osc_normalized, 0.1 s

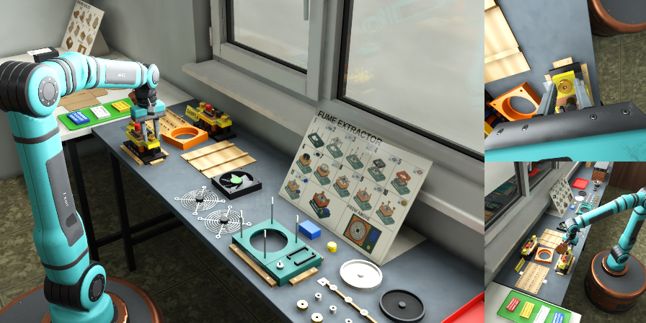R 376 417 96, 0 0 -100, -97 -22 0, 33. Base. Camera 180 -1197 894, 27 83 -49, 95 -32 -2

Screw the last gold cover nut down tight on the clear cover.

[0.002, -0.004, 0.000, -0.004, -0.002, 0.032, 0.41, 0.000, 0.000, 0.000]
